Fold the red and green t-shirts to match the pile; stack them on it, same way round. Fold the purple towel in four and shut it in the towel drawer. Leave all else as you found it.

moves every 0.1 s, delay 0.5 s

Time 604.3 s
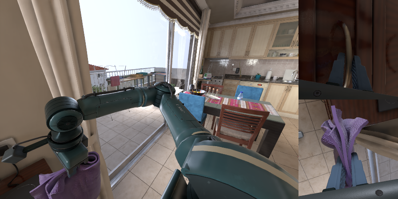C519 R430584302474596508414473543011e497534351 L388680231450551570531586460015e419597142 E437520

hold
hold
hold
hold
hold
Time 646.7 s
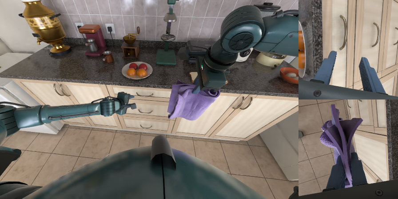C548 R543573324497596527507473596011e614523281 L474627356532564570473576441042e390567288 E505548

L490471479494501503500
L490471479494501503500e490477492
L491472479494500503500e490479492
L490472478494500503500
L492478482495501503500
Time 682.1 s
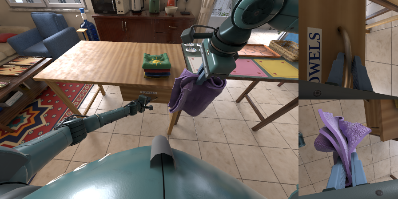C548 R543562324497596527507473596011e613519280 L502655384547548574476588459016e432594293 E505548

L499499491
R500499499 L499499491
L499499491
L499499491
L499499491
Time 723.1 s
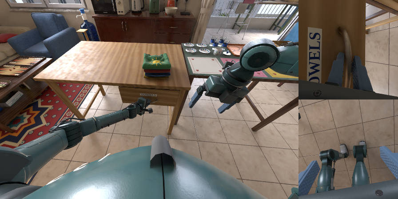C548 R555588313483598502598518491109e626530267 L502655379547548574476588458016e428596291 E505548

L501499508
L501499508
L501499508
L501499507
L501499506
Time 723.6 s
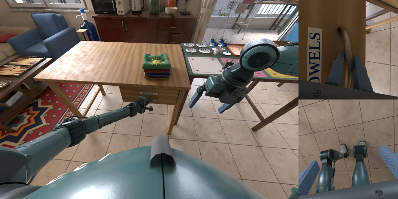C548 R555588313483598502598518491109e626530267 L502655383547548574476588458016e431595293 E505548

L501499508
L501499511501501503500
L500501500500500500500
L500500500501500501500
hold
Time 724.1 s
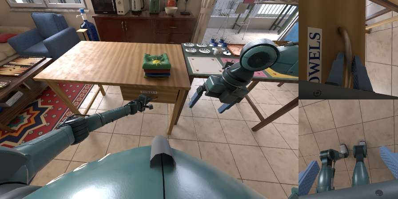C548 R555588313483598502598518491109e626530267 L503655386547548574476588458016e434594294 E505548

hold
hold
hold
L500500501500501503520
hold
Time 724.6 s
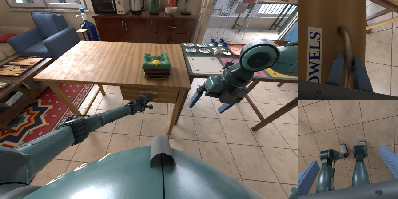C548 R555588313483598502598518491109e626530267 L503655386547547575477588459016e434595294 E505548

L500501499500501503500
hold
hold
hold
hold
L499500499
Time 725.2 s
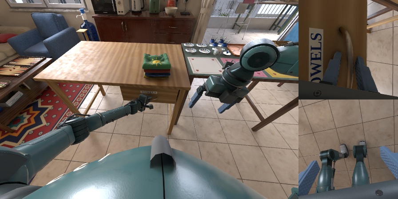C548 R555588313482598502598518491109e625530267 L503655386547548574475588459035e434594295 E505548

L499499498
L497497495
L494494490
L488489482
L484484475
L488488480
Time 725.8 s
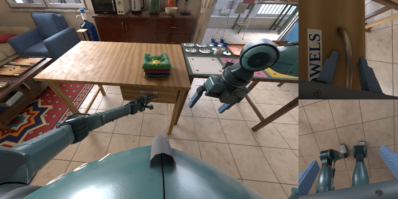C548 R555588313482598502598518491109e625530267 L503655386546548574473587459036e433593295 E505548

L496496492
hold
hold
L500499500
hold
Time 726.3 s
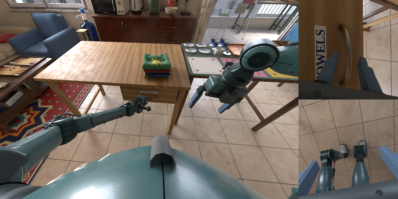C548 R555588313482598502598518491109e625530267 L498650379546549574473587459036e421592293 E505548

L497497496499500500540
L490490486497499501540
L483484477496499502540
L481482472495499503540
L482482473495499503540
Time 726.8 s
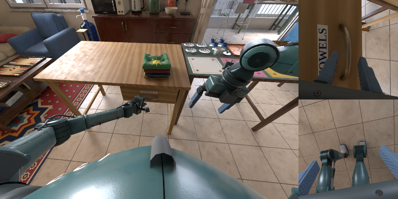C548 R555588313482598502598518491109e626530267 L497649376546549574473587459036e419592292 E505548

L483482473495499502540
L482482473496499502538
L481482473496499502500
L482482474495499503500
L482482474495498503500
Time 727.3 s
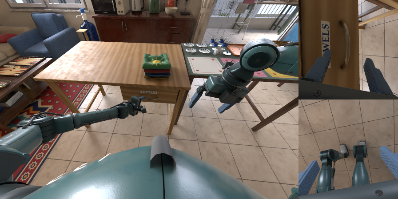C548 R555588313482598502598518491109e626530267 L491644368544554572472584454064e408586291 E505548

L482480475495498502500
L482477478495499502500
L482475481495499503500
L482475481494498503500e484475493
L482475480494498503500
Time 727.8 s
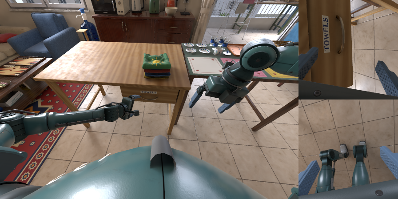C548 R555588313482598502598518491109e626530267 L481634354540561568469579447109e394576287 E505548

L482474480494498503500
L482474481494498503500
L482474481494498503500
L482475481494498503500
L482475481494498503500
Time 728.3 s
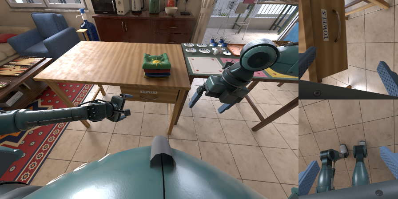C548 R555588313482598502598518491109e626530267 L470621341534570563467571438110e382563280 E505548

L486479484495499503500
L493489491
hold
hold
hold
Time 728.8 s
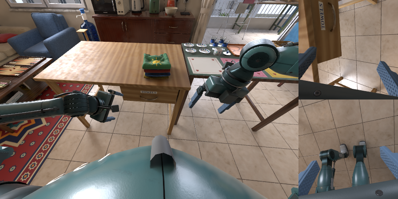C548 R555588313482598502598518491109e625530267 L461608332528578556466563430110e377554274 E505548

hold
hold
hold
hold
hold
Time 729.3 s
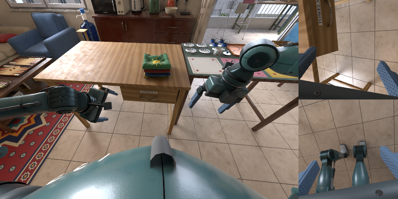C548 R555588313482598502598518491109e625530267 L458603327525581553465559427110e374550271 E505548

hold
hold
hold
hold
hold
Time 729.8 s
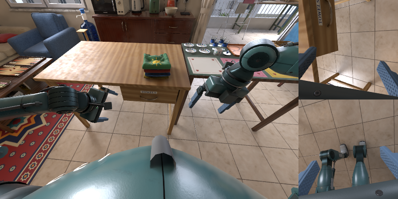C548 R555588313482598502598518491109e625530267 L458603327525581553465559427110e374550271 E505548

done
